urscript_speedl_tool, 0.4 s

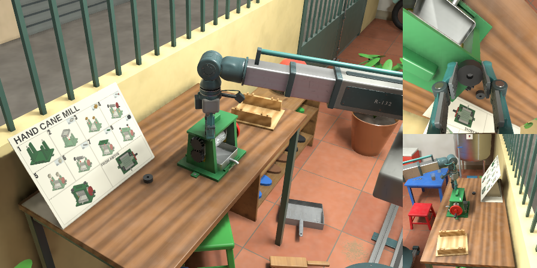R 26 711 1098, 0 100 0, 9 0 -100, 31. Camera 883, 0 55 84, 100 0 0

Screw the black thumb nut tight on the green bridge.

speedl(in_tool([-0.001, 0.001, 0.000, 0.00, 0.00, 0.01]), a=5)
rq_move(132)
